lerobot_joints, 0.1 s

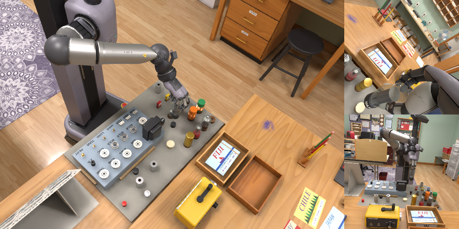R joints 146 47 42 108 -93 -62 69, 533 -189 281, 1 -2 -100, 97 -25 2, 31, tips 13 18 104, 20 62 106, 4 61 105, -9 36 47. Torso joints 686. Base. Camera 708 -778 1089, -17 54 -82, 89 44 11
{"j1.pos": 145.9, "j2.pos": 46.9, "j3.pos": 41.8, "j4.pos": 108.2, "j5.pos": -93.3, "j6.pos": -61.9, "j7.pos": 69.2, "grip.pos": 38, "thumb_x.pos": 12.6, "thumb_y.pos": 17.9, "thumb_z.pos": 104.4, "index_x.pos": 20.3, "index_y.pos": 62.2, "index_z.pos": 105.5, "middle_x.pos": 4.2, "middle_y.pos": 60.5, "middle_z.pos": 105.1, "ring_x.pos": -8.5, "ring_y.pos": 36.2, "ring_z.pos": 46.9, "t1.pos": 686.0, "forward.pos": 0.0, "left.pos": 0.0, "turn_left.pos": 0.0}

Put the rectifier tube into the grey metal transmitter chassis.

{"j1.pos": 155.7, "j2.pos": 64.1, "j3.pos": 36.3, "j4.pos": 117.0, "j5.pos": -97.7, "j6.pos": -67.8, "j7.pos": 61.3, "grip.pos": 20, "thumb_x.pos": 14.8, "thumb_y.pos": 42.5, "thumb_z.pos": 97.3, "index_x.pos": 19.0, "index_y.pos": 48.2, "index_z.pos": 102.4, "middle_x.pos": 4.4, "middle_y.pos": 49.2, "middle_z.pos": 101.2, "ring_x.pos": -8.5, "ring_y.pos": 36.2, "ring_z.pos": 46.9, "t1.pos": 686.0, "forward.pos": 0.0, "left.pos": 0.0, "turn_left.pos": 0.0}
